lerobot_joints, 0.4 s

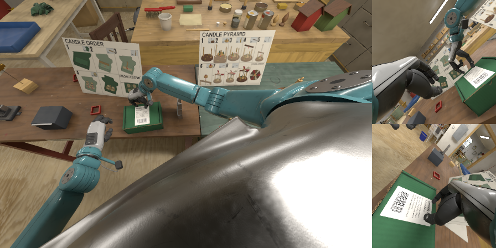R joints 40 12 -41 71 42 -57 -16, 543 -59 92, 2 2 -100, 70 72 3, 21, tips 15 22 124, 15 72 125, 7 43 75. L joints 15 40 -53 118 149 35 -116, 450 95 179, 60 -23 -76, -67 37 -64, 18, tips 15 -31 124, 21 -63 125, 4 -64 125. Torso joints 461. Base. Camera 80 -36 648, 38 -26 -89, -56 -83 0
{"right_j1.pos": 39.7, "right_j2.pos": 12.1, "right_j3.pos": -41.0, "right_j4.pos": 70.6, "right_j5.pos": 41.7, "right_j6.pos": -56.7, "right_j7.pos": -15.9, "right_grip.pos": 22, "right_thumb_x.pos": 15.2, "right_thumb_y.pos": 21.7, "right_thumb_z.pos": 124.4, "right_index_x.pos": 15.2, "right_index_y.pos": 72.2, "right_index_z.pos": 124.9, "right_middle_x.pos": 6.6, "right_middle_y.pos": 43.3, "right_middle_z.pos": 74.5, "left_j1.pos": 15.0, "left_j2.pos": 40.5, "left_j3.pos": -52.8, "left_j4.pos": 118.5, "left_j5.pos": 149.3, "left_j6.pos": 35.5, "left_j7.pos": -116.1, "left_grip.pos": 18, "left_thumb_x.pos": 14.9, "left_thumb_y.pos": -30.8, "left_thumb_z.pos": 124.0, "left_index_x.pos": 21.1, "left_index_y.pos": -63.1, "left_index_z.pos": 125.0, "left_middle_x.pos": 3.8, "left_middle_y.pos": -63.6, "left_middle_z.pos": 124.9, "t1.pos": 461.2, "forward.pos": 0.0, "left.pos": 0.0, "turn_left.pos": 0.0}

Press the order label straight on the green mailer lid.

{"right_j1.pos": 39.8, "right_j2.pos": 11.2, "right_j3.pos": -41.1, "right_j4.pos": 66.5, "right_j5.pos": 42.4, "right_j6.pos": -53.9, "right_j7.pos": -18.4, "right_grip.pos": 22, "right_thumb_x.pos": 15.0, "right_thumb_y.pos": 21.7, "right_thumb_z.pos": 124.5, "right_index_x.pos": 15.0, "right_index_y.pos": 71.4, "right_index_z.pos": 124.9, "right_middle_x.pos": 6.6, "right_middle_y.pos": 43.4, "right_middle_z.pos": 74.7, "left_j1.pos": 15.1, "left_j2.pos": 40.4, "left_j3.pos": -52.8, "left_j4.pos": 118.3, "left_j5.pos": 149.4, "left_j6.pos": 35.3, "left_j7.pos": -116.1, "left_grip.pos": 18, "left_thumb_x.pos": 14.7, "left_thumb_y.pos": -30.6, "left_thumb_z.pos": 124.0, "left_index_x.pos": 21.1, "left_index_y.pos": -63.1, "left_index_z.pos": 124.9, "left_middle_x.pos": 3.8, "left_middle_y.pos": -63.7, "left_middle_z.pos": 124.9, "t1.pos": 461.1, "forward.pos": 0.1, "left.pos": 0.2, "turn_left.pos": 0.0}
